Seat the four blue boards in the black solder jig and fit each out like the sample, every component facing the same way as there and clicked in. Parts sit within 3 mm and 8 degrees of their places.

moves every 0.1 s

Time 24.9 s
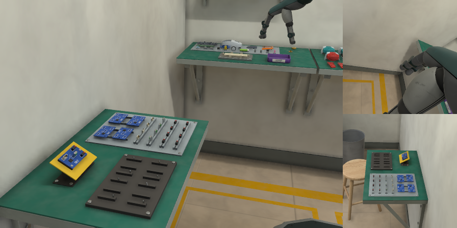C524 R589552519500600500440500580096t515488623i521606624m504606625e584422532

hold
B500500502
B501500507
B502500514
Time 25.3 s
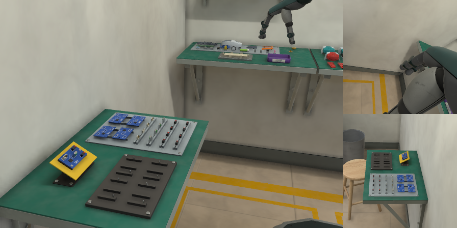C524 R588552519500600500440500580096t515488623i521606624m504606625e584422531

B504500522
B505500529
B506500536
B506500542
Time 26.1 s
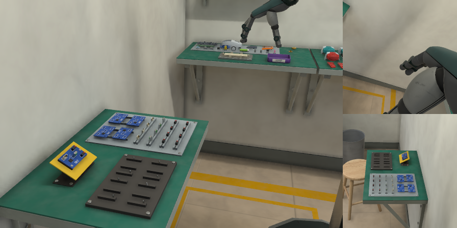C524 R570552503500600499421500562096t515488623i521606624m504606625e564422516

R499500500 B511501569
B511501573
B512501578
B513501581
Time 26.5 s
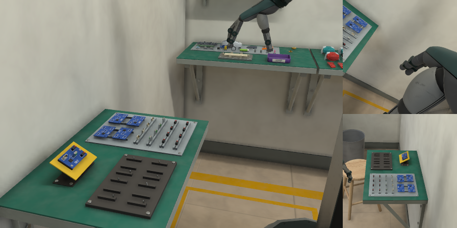C524 R560552489500600499411500546096t515488623i521606624m504606625e550422498

B514501583
R500500499 B513501584
B513501587
B514501587
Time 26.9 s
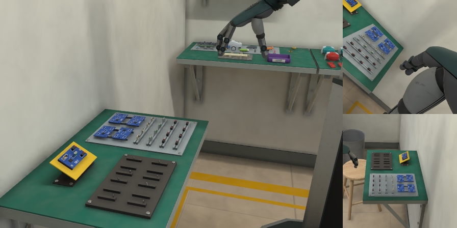C524 R549552464500600499402500520096t515488623i521606624m504606625e538422474

B514501587
B514501588
B513501587
B513501585
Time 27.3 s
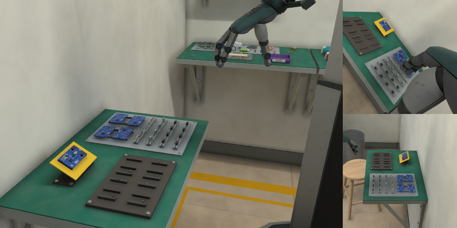C524 R546552441500600499400500494096t515488623i521606624m504606625e533422447

B513501582
B513501579
B512501576
B511501572
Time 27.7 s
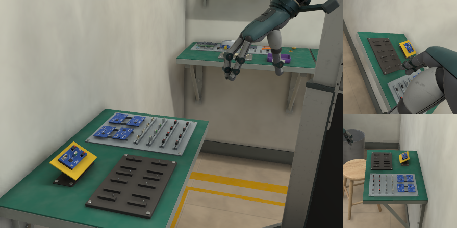C524 R548552419500600499404500472096t515488623i521606624m504606625e534422422

B510501568
B510501563
B509501558
B508501552
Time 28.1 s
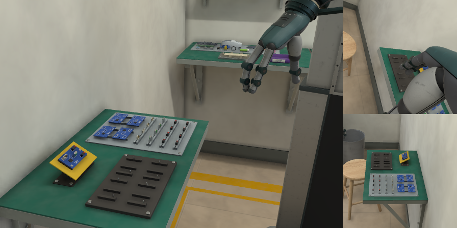C524 R554552403500600499411500455096t515488623i521606624m504606625e540422402

R500500500 B507501546
B506501539
B505501533
B504501526
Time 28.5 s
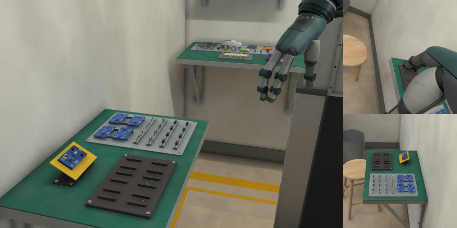C524 R558552395500600499416500446096t515488623i521606624m504606625e545422391

R500500501 B503501519
B502501512
B501501506
R499500500 B501501512
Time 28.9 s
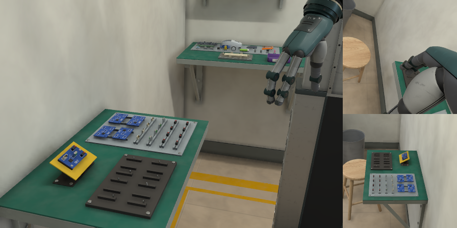C524 R560552392500600500418500443096t515488623i521606624m504606625e547422387

B501501526
B502501538
R501499499 B502501536
B501501522
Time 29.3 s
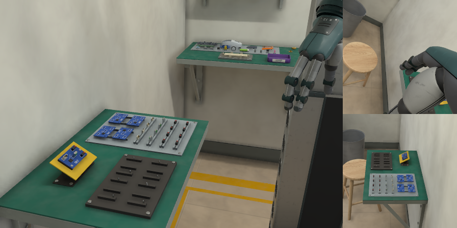C524 R565552386500600500423500436096t515488623i521606624m504606625e552422380

R500500500
hold
R500500501
R500500500
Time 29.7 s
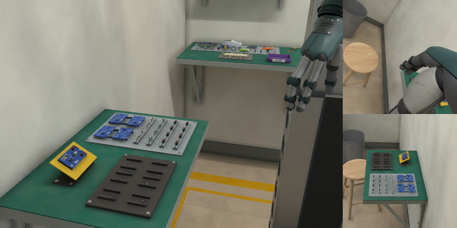C524 R566552385500600500424500435096t515488623i521606624m504606625e553422379

hold
hold
R490504500499507497500t500502501i500498501m500498500 B500500500
R479508500498514493500t500512501i500488501m500488500
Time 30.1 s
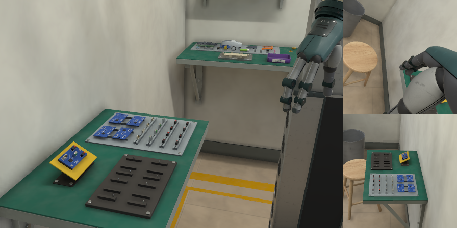C524 R563554385503600498420502440096t515489624i521604625m504605625e552421381

R467510501497522489500t500511501m500488500
R458509504497527487500t500513500i500488500m500488500
R453507508496530486500t500511500i500489500m500488500
R451504511496531487500t500512500i500488500m500488500
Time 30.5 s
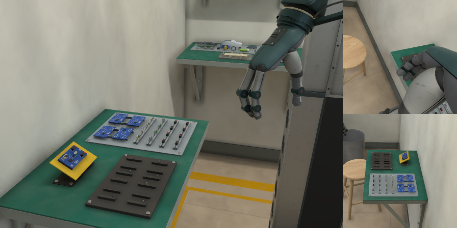C524 R547557386520597489405516475067t515506624i521587626m504588625e547416391

R450501514496531488500t500514500i500489500m500488500
R449497518496531488500t500512500i500489500m500488500
R449493523496532489500t500501500i500499500m500496500
R450490527496532489500t501509499i500493499m500497499
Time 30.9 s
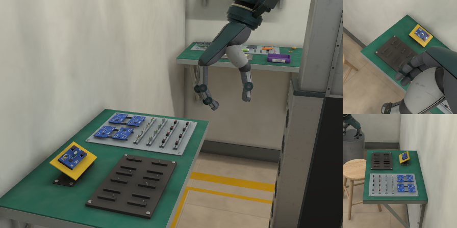C524 R526555393527592471407533518046t515516624i521577626m504577625e542411405

R451487532496531489500t500502500i500496500m500496500
R452484535497531490500t500503500
R454480540497532490500t500507499i500495499m500497500
R458478543497532491500t501523494i500485496m500493498
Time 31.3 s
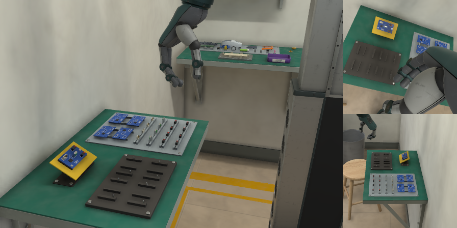C524 R506548407523586455430547554033t516524624i521570625m504572625e541406420

R461474546497532491500t500504499i500497499m500498499
R465472548497531491500t499493501i500505501m500501500
R469470549498530492500t499487503m500503501
R473469551498530492500
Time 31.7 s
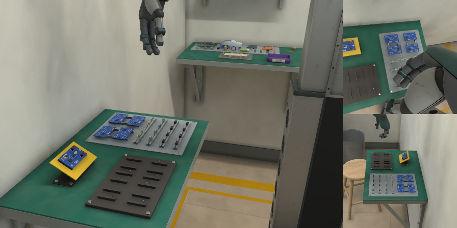C524 R491536426510582443467557576034t515523624i521571625m504572625e543401433

R477467552498529492500
R482467550498527492500
R488471542499523494500
R493478531499517496500
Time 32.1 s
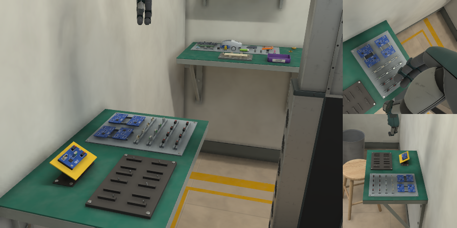C524 R484523445496580440502560580036t515521624i521572625m504572625e546397443

R496487516500509497500
R499496505
R500500500500500500500
hold
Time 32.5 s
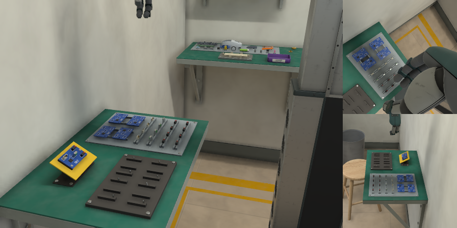C524 R483521448494580440507560580036t515521624i521572625m504572625e547396445

hold
hold
R500503499
R500508499e500508500
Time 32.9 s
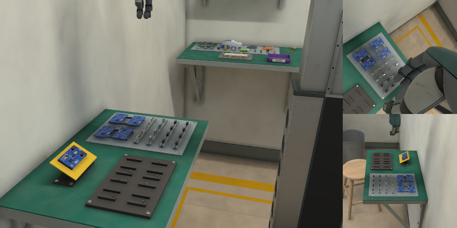C524 R484521448494580440507560580036t515521624i521572625m504572625e547396445

R500513500e500514500
R500518500e500519500
R500522500e499522500
R500528500e498526500
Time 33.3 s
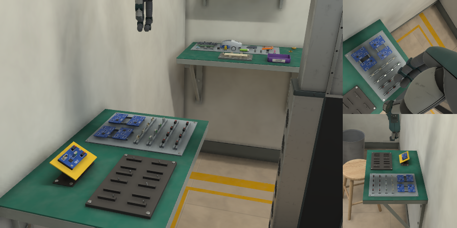C524 R484530448495580440507560580036t515521624i521572625m504572625e546404446

R500526500e498525500
R500523500e499522500
R500519500e500519500
R500518500e501519500
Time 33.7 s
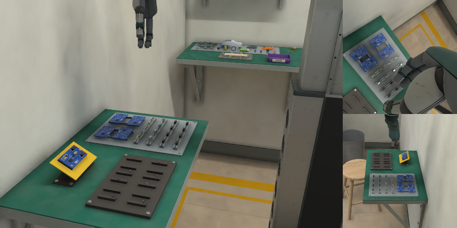C524 R484540448494580440507560580036t515521624i521572625m504572625e546413446

R500519500e501520500
R500521500e500522500
R500522500e500522500
R500523500e500522500
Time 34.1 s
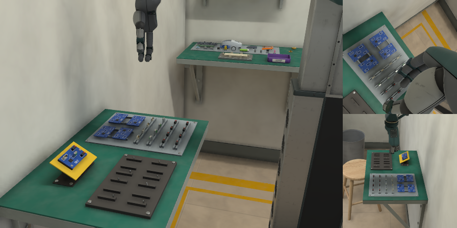C524 R483549448494580440507560580036t515521624i521572625m504572625e546422446

R500521500e500521500
R500520500e500521500
R500520500e500521500
R501521500e500521500
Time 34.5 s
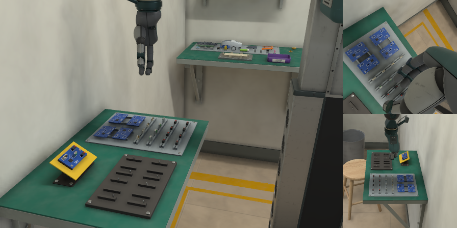C524 R483557448494580440507560580036t515521624i521572625m504572625e546431446

R500520500e500520500
R500520500e500520500
R500520500e500520500
R500520500e500520500
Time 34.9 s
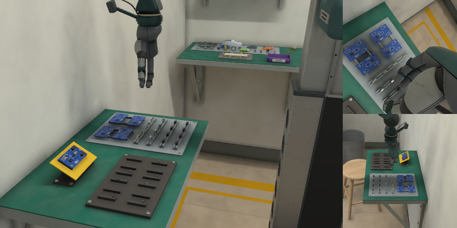C524 R484566448494580440507560580036t515521624i521572625m504572625e546440446

R500519500e500520500
R500517500e501519500
R500513500e503516499
R500507500e502510499
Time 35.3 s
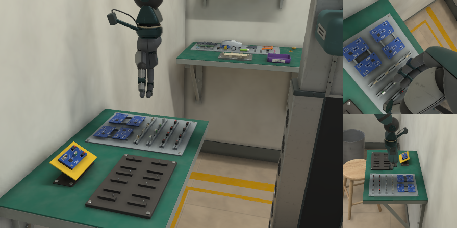C524 R483573448494580440507560580036t515521624i521572625m504572625e547447446

hold
hold
hold
hold
hold
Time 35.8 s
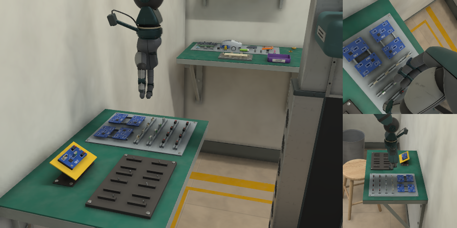C524 R483573448494580440507560580036t515521624i521572625m504572625e547448445

R501503501500493500500
R501505503500485500500
R502507506500478500500
R503507508500472500500
